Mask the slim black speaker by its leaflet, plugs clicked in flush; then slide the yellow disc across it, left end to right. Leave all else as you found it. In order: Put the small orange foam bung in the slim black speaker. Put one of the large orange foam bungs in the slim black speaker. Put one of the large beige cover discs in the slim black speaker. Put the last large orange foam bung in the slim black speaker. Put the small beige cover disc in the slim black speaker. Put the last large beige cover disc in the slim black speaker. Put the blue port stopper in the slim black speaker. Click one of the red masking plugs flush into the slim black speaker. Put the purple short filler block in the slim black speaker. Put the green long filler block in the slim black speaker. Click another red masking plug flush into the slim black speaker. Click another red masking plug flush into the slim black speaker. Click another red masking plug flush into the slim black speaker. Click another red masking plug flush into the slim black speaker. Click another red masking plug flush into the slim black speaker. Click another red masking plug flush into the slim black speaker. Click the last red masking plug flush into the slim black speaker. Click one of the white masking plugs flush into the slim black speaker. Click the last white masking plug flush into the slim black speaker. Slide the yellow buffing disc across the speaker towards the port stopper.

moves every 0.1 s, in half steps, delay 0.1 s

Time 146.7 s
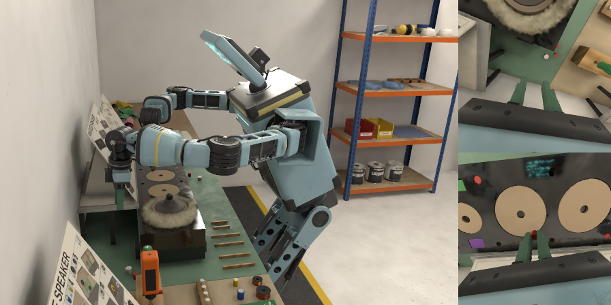C520 R425664647500600500536500407012e443607725 L420655543495600498540500409030e498604532

R461508437500520502500 L540588454508470485500
R478526464500512502500 L536594459507472487500e511536490
R491540488 L533596465509476490500
R498528500 L528598470508478492500
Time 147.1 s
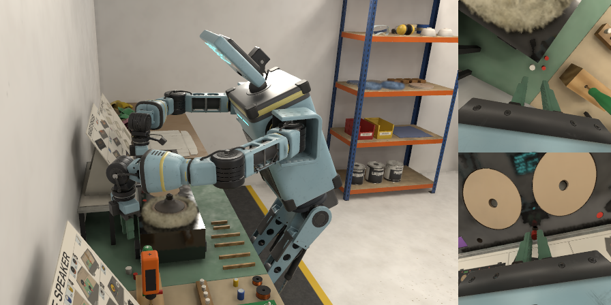C520 R418668636500600501524501403012e443609709 L429675533506600504560500420027e502613529

R500510500 L525600473506482491500
L517590481503488495500
L511574488502492499500
L505542495
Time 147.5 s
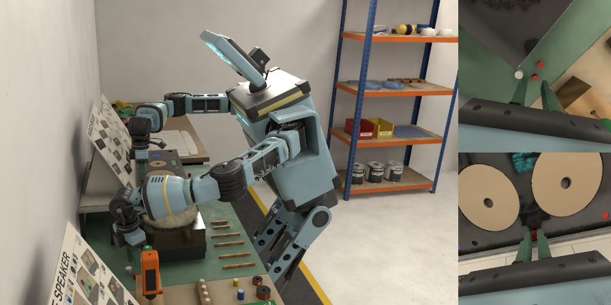C520 R418671636500600500525500403012e443611709 L433695528510599509569500427027e503623530

hold
hold
hold
R500506500 L498508500
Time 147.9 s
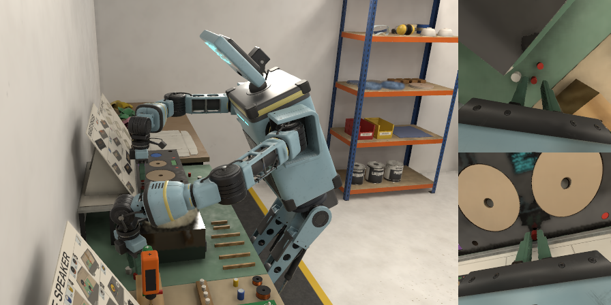C520 R418671636500600500525500403012e443611709 L434699528510599510570500428027e503626530

R498512500e500500500 L496516499
R498514500e500500498 L498520500499500498500
R498512500 L500520500
R500516500 L500516500
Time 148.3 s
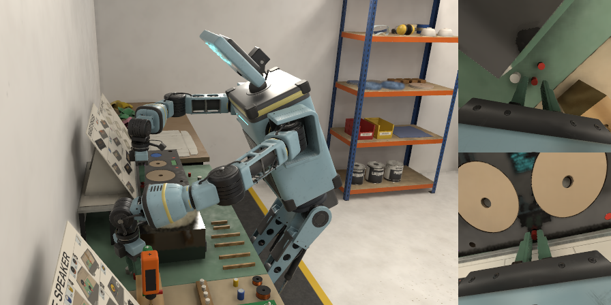C520 R418673636500600500525500403012e443611709 L433702528511599509570499428027e501627532

R500520500 L502510500
L500502500
hold
R500506500
hold
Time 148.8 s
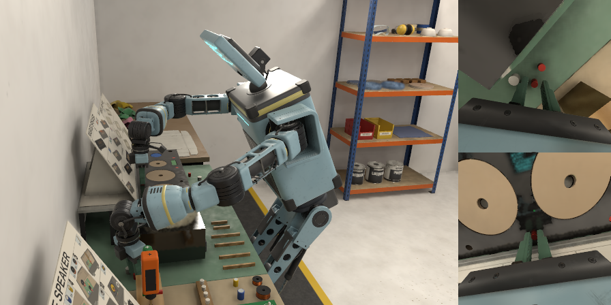C520 R418675636500600500525500403012e443613709 L433704528511599509570499428027e501628533

R500506500500502500512 L498500500500500500473
hold
L500500500
hold
